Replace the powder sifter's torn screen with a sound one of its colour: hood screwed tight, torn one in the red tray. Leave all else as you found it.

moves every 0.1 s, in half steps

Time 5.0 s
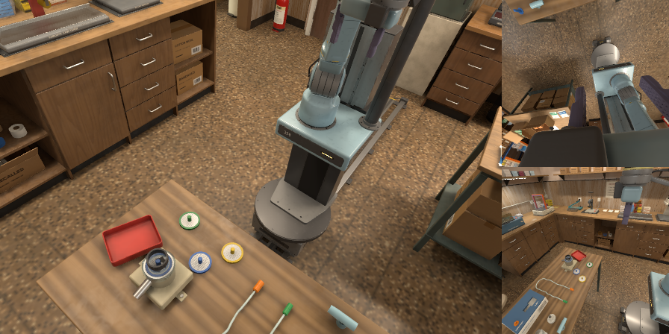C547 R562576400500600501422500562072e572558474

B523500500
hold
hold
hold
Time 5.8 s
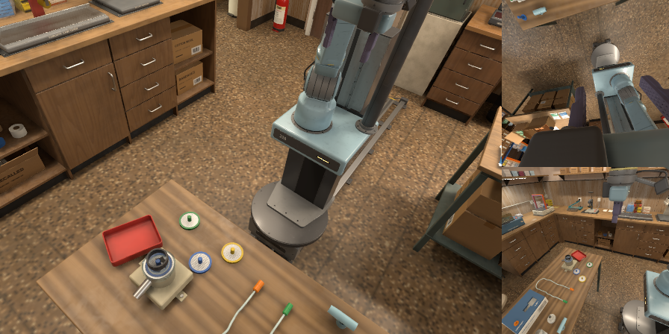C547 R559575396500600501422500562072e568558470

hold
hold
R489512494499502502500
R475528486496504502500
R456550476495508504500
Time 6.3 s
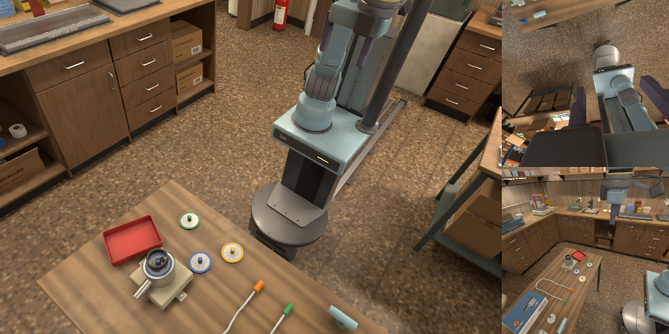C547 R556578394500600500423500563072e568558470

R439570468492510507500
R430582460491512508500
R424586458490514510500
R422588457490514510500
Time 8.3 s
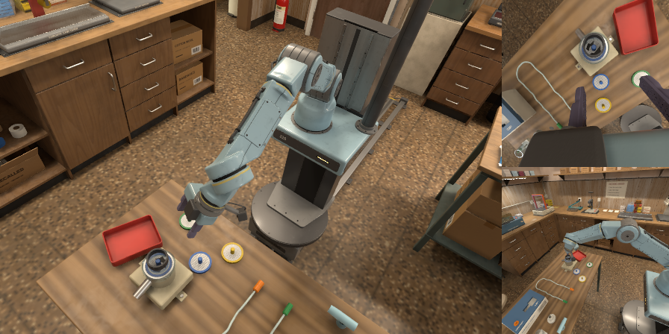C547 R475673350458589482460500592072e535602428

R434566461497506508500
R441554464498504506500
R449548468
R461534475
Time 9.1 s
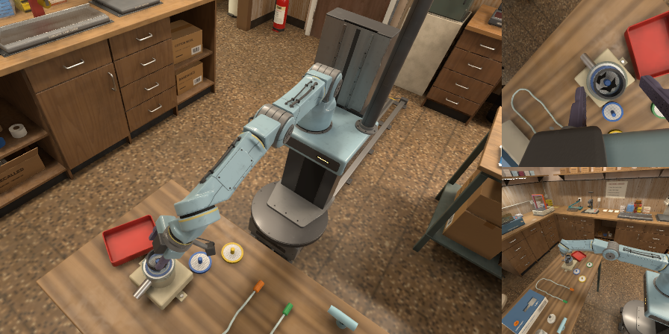C547 R458689341454587482463500593072e525638419

hold
R498514499
R496530502500502500497
R494546505
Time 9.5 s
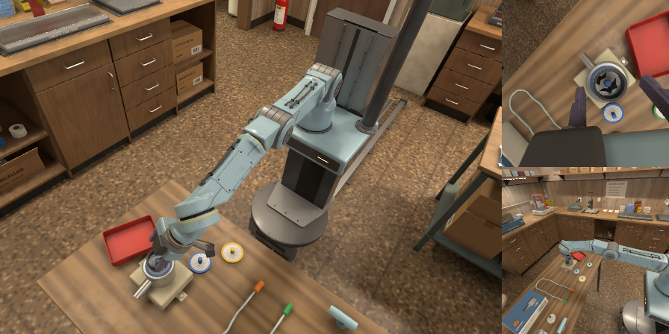C547 R458691341454587482464500593072e525639419

R492552507500500500491
R492544507
R495528509500500500460
R498512509500500500460
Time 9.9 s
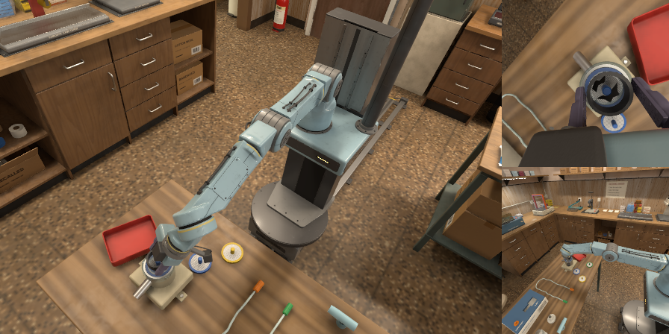C547 R456701342454587482464500593057e524641419

R499502504500500500460
R500500500500500500490
R500500500500500500490
R500500500500500500490
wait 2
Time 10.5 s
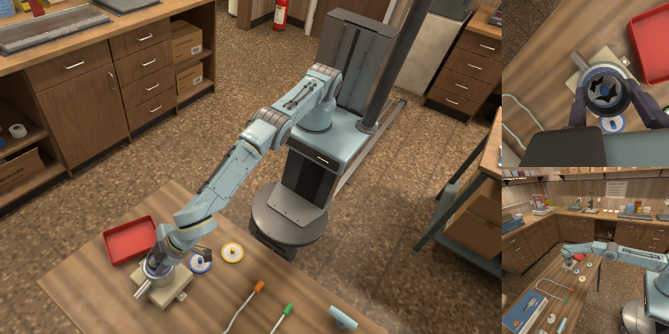C547 R456701343453587482464500593052e524640419

hold
R502500501500484500500
R506500502500464500500
R511502506500442500500
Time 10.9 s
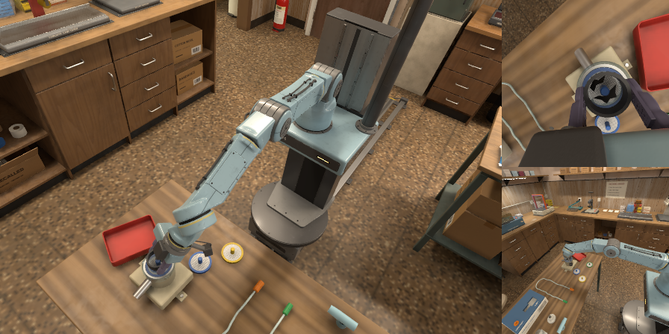C547 R457701343457587474448500585052e523635421

R515502509500424500500e446436557
R517502511500420500500e432460568
R514502511500424500500
R513502513500428500500
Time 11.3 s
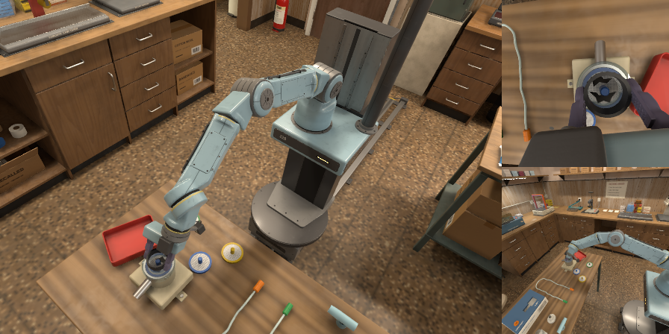C547 R461701345478587455410499543052e510626434

R510502513500432500500
R507500513500436500500
R507500513500436500500
R506500515498436499500
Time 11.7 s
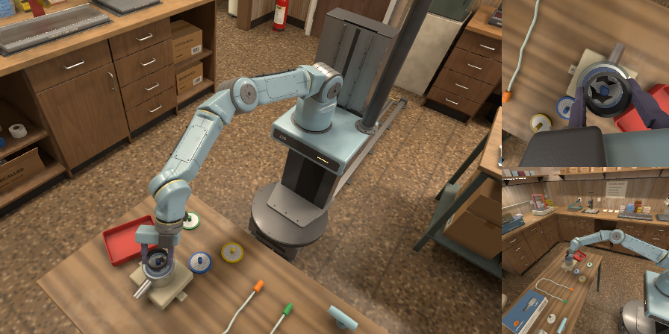C547 R462701348501587450400499497052e500632442

R505500514498442499500
R503500512500450500500
R503500510501456498500
R502500507501464498500
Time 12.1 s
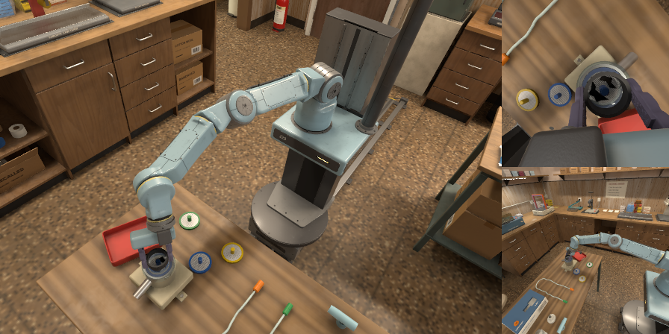C547 R462701351519587454408500461052e500642441

hold
R503500500498494499512
R503500500
hold
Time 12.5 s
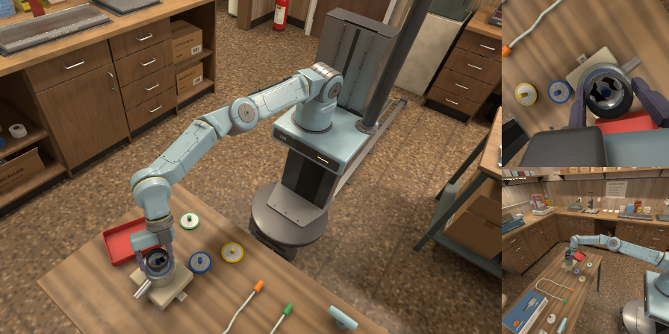C547 R462701351522586455410500456064e501646438

hold
R500500500501506498500
R502500497500522500500
R506500495500534500500
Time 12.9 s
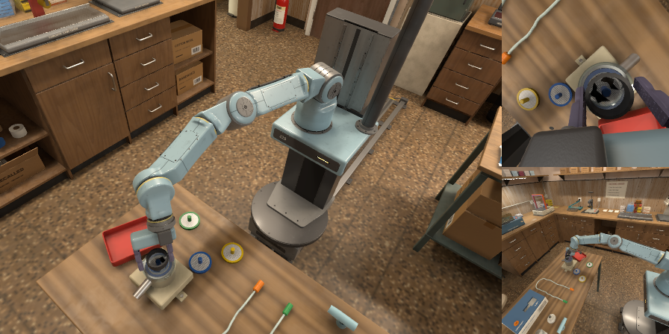C547 R463701350517586453406500466064e500643440

R508498493500538500500
R505500486500548500500e510442503
R499500484500560500500e533434480
R495498484500568500500
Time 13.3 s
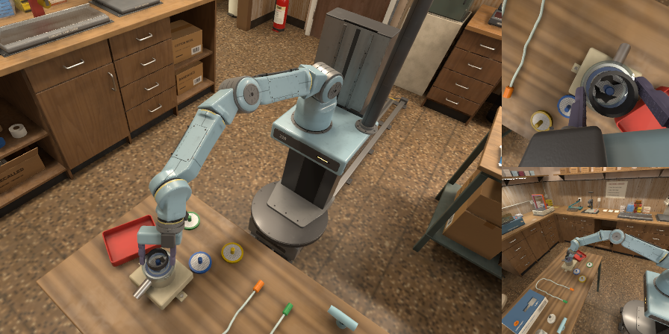C547 R463701348498587450400500505064e502630441

R492500481500570500500
R491500483500570500500
R488500483500572500500
R487500485500574500500
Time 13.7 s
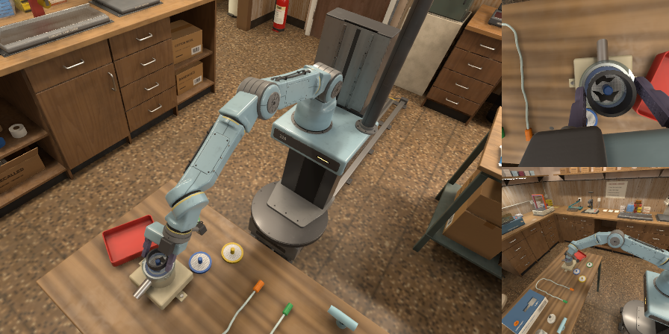C547 R461701344473587458416500555064e514625431

R483498486500578500500
R481498488500580500497
R483500492500568500500
R486502499500550500460
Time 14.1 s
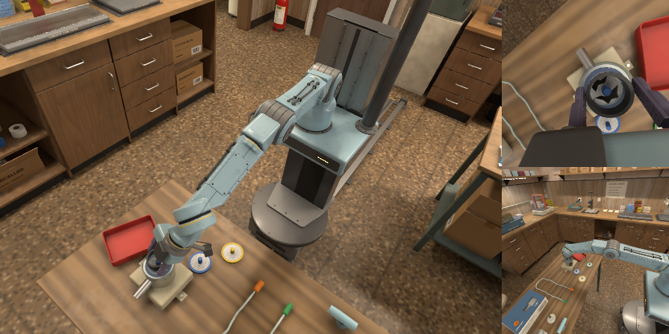C547 R457701342455587478455500590059e525635420

R492500504500530500460
R498502503500510500460
R503502502500488500490
R508502503500470500490
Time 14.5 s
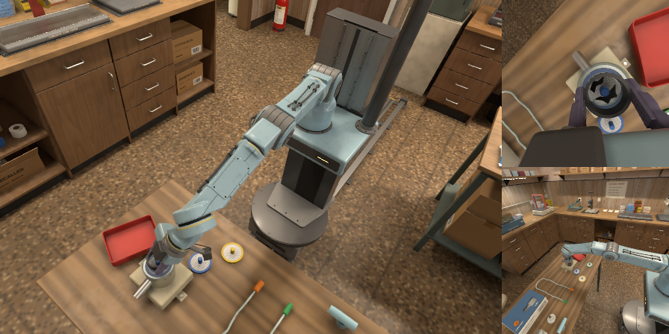C547 R456701343455587479458500591052e525639419

R512502504500448500490
R517502508500428500500
R519502512501420498500
R517502514501420498500
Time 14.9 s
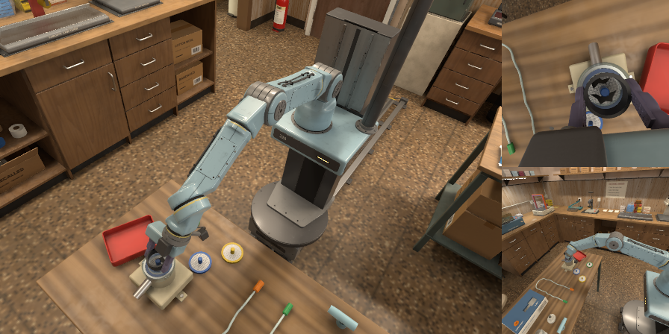C547 R460701344471587459418500558052e518626427

R515502514501426498500
R512502517500426500500
R511502516500428500500
R509502517500430500500
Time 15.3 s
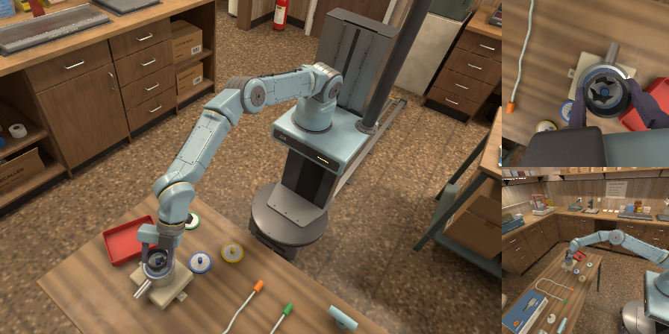C547 R462700347495587451400499508052e505628438

R506502518500432500500
R505502516500438500500
R503500512500450497500
R501500511500454497500
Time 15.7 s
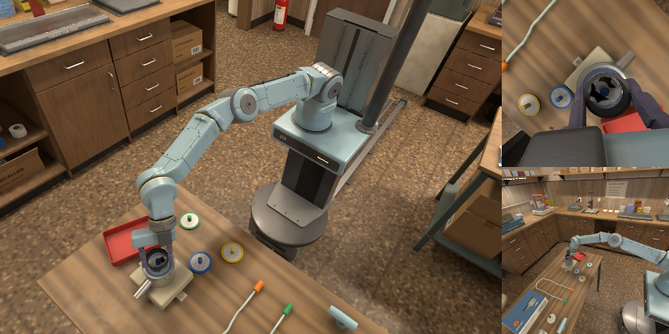C547 R462700350516587453405499467052e501638440

R501500508500466497500
hold
R503502502498494499500
hold
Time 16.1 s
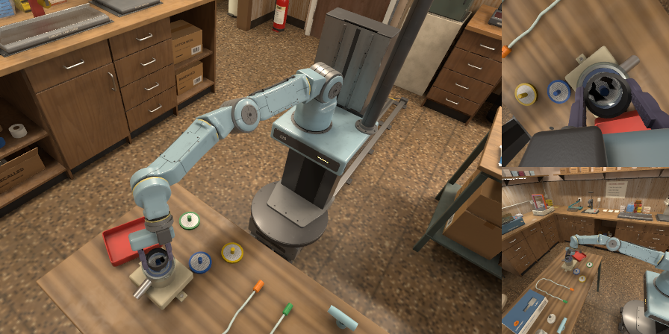C547 R462700351521587455410500457052e502645437

hold
hold
R502500501501500498512
hold
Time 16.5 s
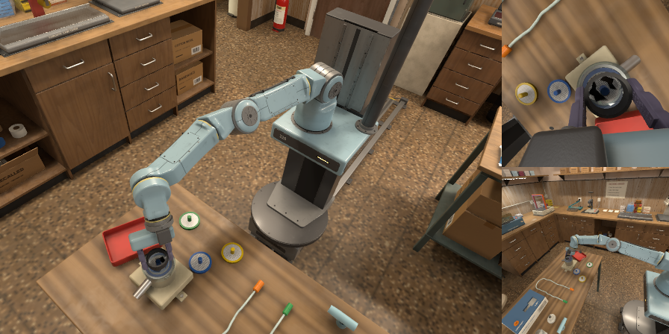C547 R462701351522587455410500457059e503646436

hold
hold
R501500498499508502500
R505502494499524502500
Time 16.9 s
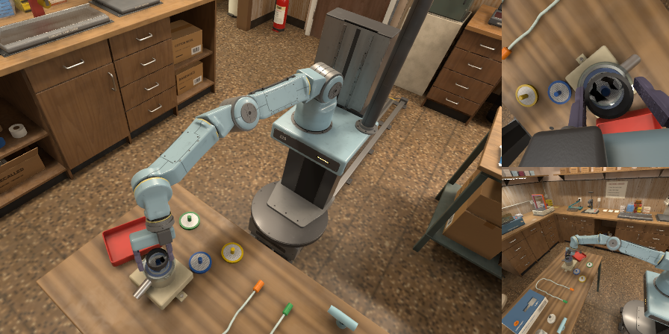C547 R462701351519587454408500461064e502644437

R508498493498536499500
R507500491498542499500
R503500487500554500500e518442496
R498500483500568500500e541440474
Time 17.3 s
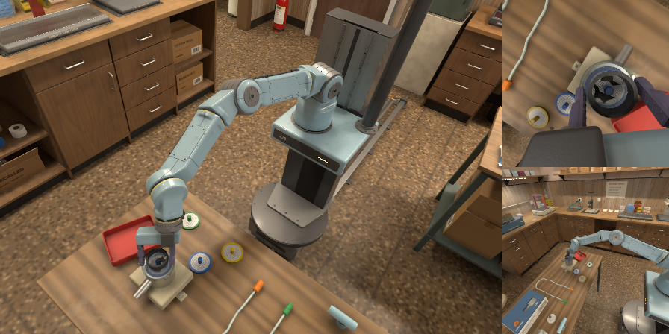C547 R463701348502587450400500497064e502631440

R495498481500572500500e555452459
R489498481500572500500
R488500483500574500500
R487500485500574500500
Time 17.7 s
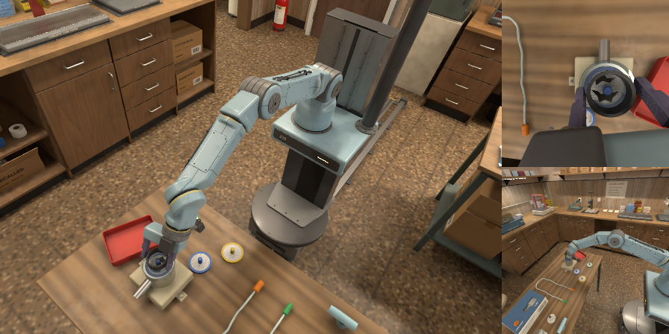C547 R461701345475587457413500550064e515624431

R484498485498578499500
R481500485500582500500
R481498488500576500497
R488500496500556500500
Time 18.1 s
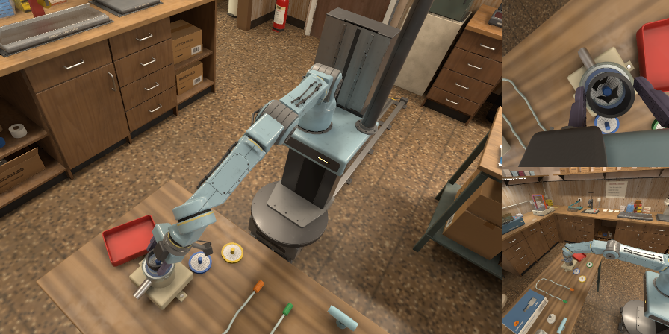C547 R457700342456587476453500588062e527634419

R489502504500536500460
R495502504500516500460
R500502503500496500460
R505502504500476500490
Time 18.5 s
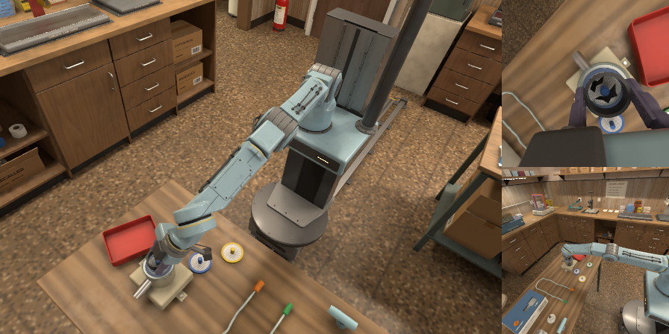C547 R456700343454587480459500591052e527639417

R508502503500458500490
R512504507503436500490
R515504509503422500500
R516504512502418501500
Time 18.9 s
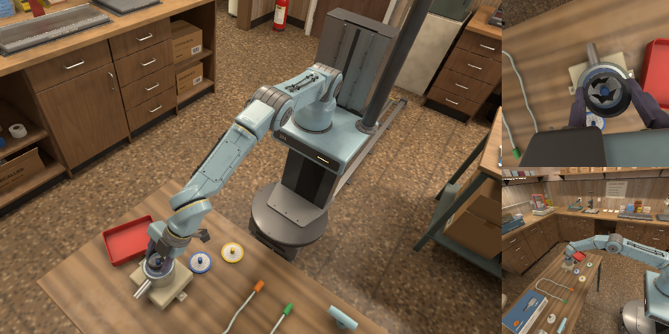C547 R459700344469587461421500562052e522627424

R515504514500422500500
R512502514501426498500
R511502516501424498500
R509502517500422500500e436540549
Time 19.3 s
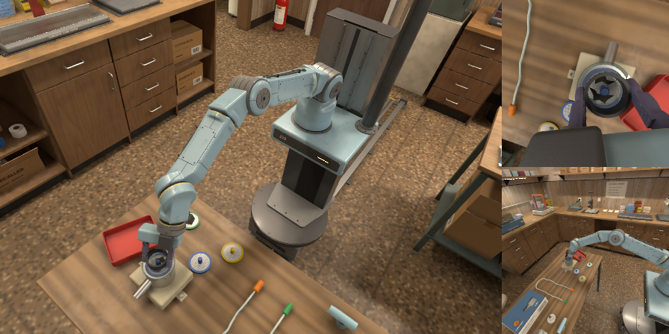C547 R462700347494587451401499512052e508626436

R506502518500424500500e442562539
R503500515500434497500
R501500511500448497500
R500502510500456497500
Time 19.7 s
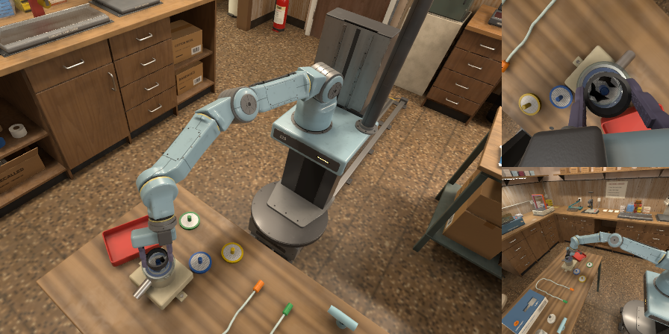C547 R462700350516587453405500467052e501638440

R501502508498466499500
R502502504498482499500
R502502501498494499512
hold
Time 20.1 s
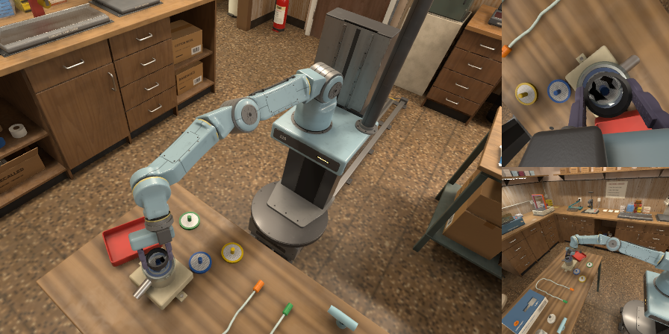C547 R462700351521587455410500457057e502645437

hold
hold
R501498498500506500500
R504498495500520500500
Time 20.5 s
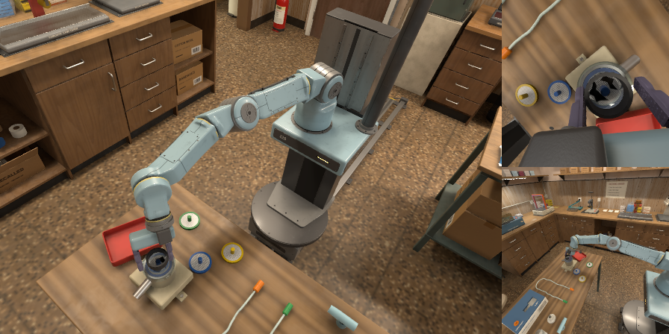C547 R462700351520587454408500460064e502644438

R506498495500532500500
R508500493500538500500
R504500488498548499500e517440498
R499500482498562499500e536440480
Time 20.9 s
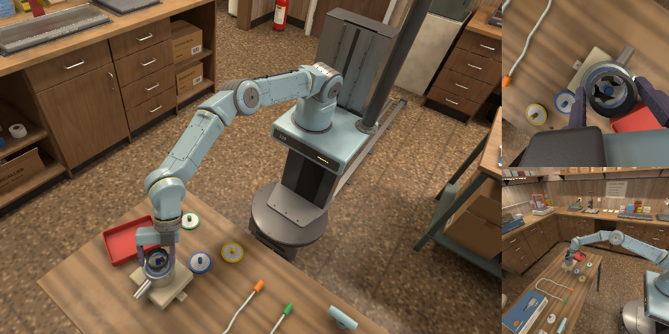C547 R463700348504586450400500492064e502632440

R495498481500570500500
R492500484500572500500
R491500483500574500500
R488500483500574500500
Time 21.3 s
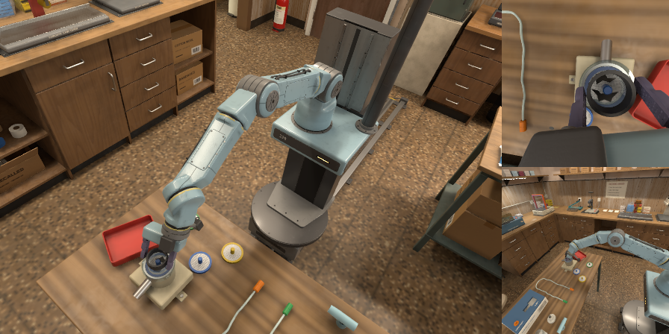C547 R462701345478587455410500544064e513624432

R485500483500576500500
R481500485500582500500
R483498486500580500497
R485500493500564500500
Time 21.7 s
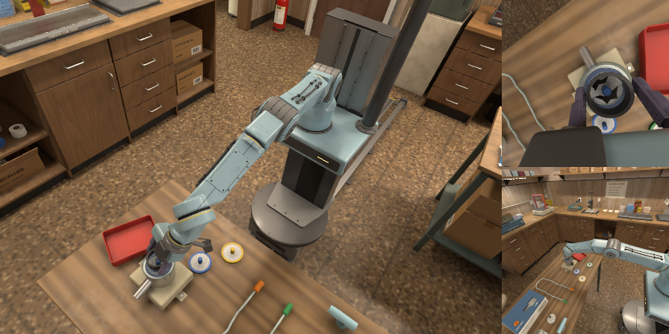C547 R458700342457587475449500586061e526632419

R487500500500546500460
R492500504500524500460
R498502503500504500460
R503502502500484500490
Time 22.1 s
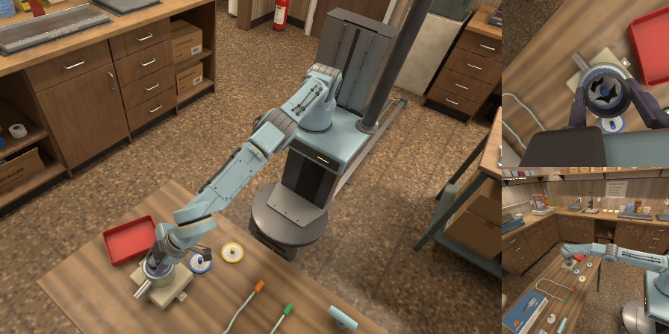C547 R456700343454586480461500592053e527640417

R508502503500466500490
R512502507501444498490
R515504509503428500500
R517504514503420500500
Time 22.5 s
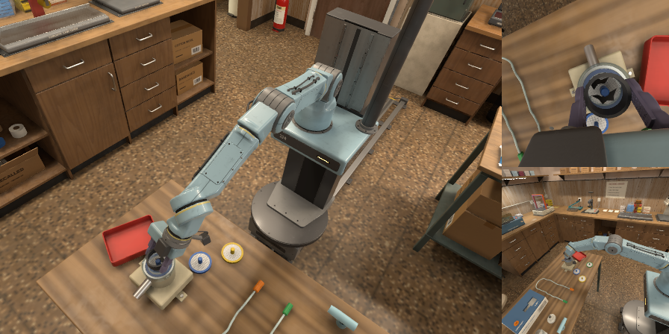C547 R459700344466586462426500567052e524628423

R516504515503420500500
R513504515503422500500
R512504517503426502500
R509504517503426502500
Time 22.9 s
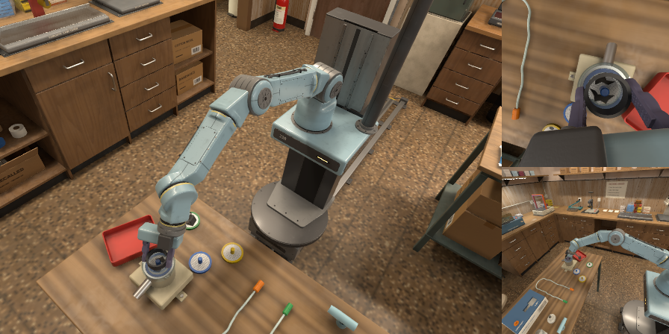C547 R462700346492586450401501517053e509625435

R508504519502424501500e445554538
R504502518502430501500e458566525
R501502516502442501500e480564510
R500504513499454502500e496554489
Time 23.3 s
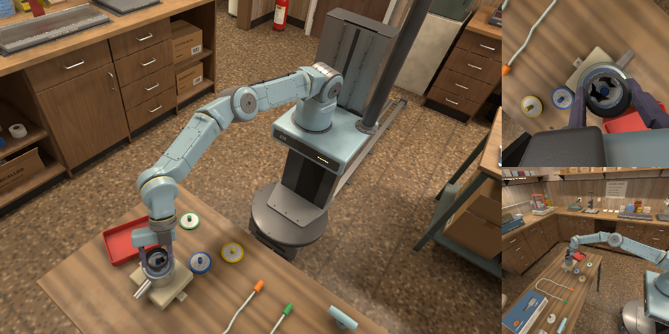C547 R462700350515587453405501470052e501637440

R500504510499460502500
R501502506500476500500
hold
hold
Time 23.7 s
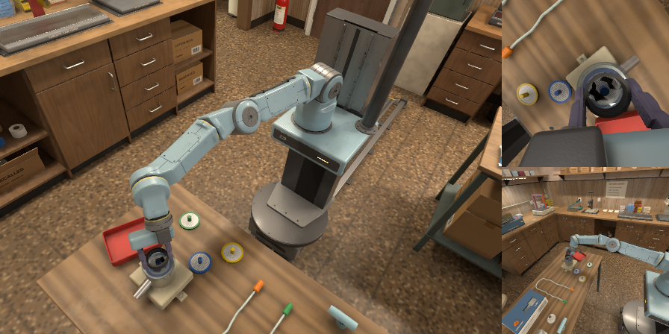C547 R462700351522587455410500457052e503646436

hold
R500502503500498500512
hold
hold
R498498499499500502500
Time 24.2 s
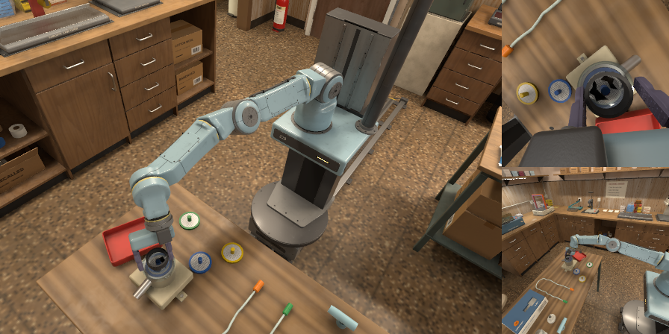C547 R462700351522587455410501457065e503646436

R502500497499508502500
R505500494500524500500
R506500495500534500500
R506500492500540500500
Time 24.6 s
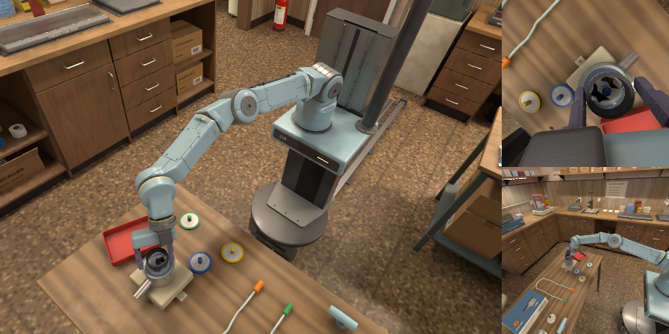C547 R463700350515587452404500470065e501637440

R503498487498552499500e517440498
R499498482498566499500e538438477
R495498481500574500500e551450464
R492500481500576500500
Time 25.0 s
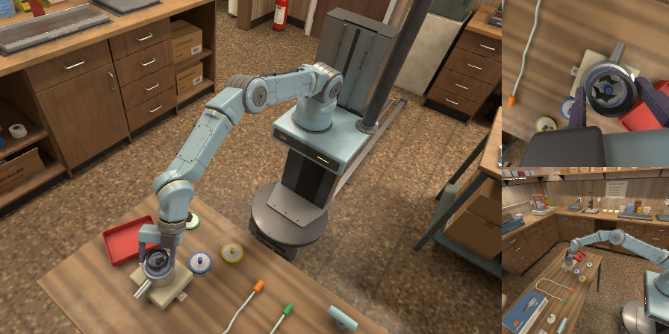C547 R463700347492587451401500516065e508625436

R489500481500574500500
R486500482500576500500
R484500485500578500500
R481500485500582500500
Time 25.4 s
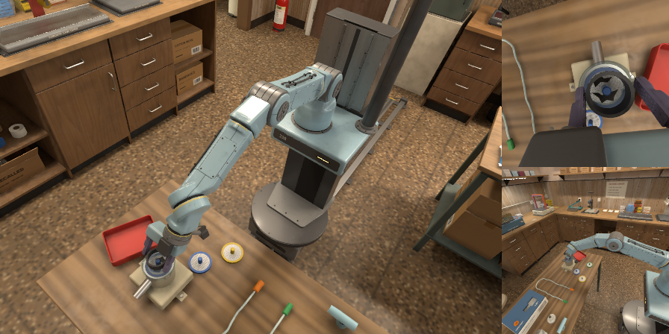C547 R460700343467587462425500566065e522626424

R481498488500576500497
R486500495500558500500
R490502503500538500460
R494502505500518500460
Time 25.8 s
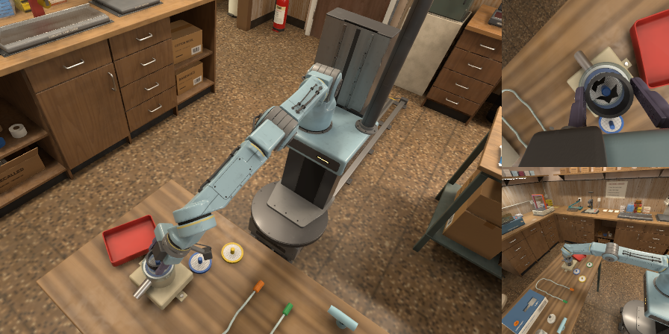C547 R456700343454587480461500592055e527640417

R500502503500500500460
R505502504500480500490
R509502505501460498490
R512502507503438500490
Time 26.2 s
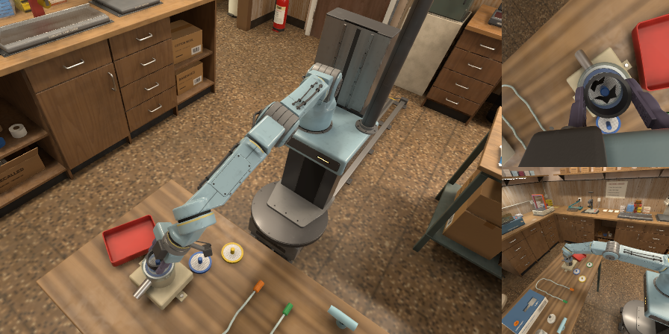C547 R457700343457587475450500587053e527634419

R517504511502422501500
R517504514502418501500
R513504515503420500500
R512504517504424501500
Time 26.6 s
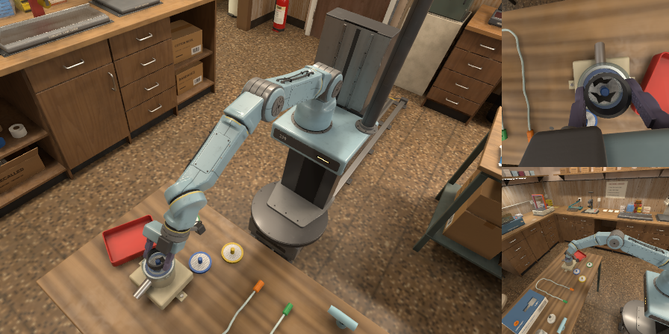C547 R460700345478586455411501545053e515624430

R509504517503426502500
R509502517502426501500
R506502518502424501500e451558533
R504502518500432503500e461564520
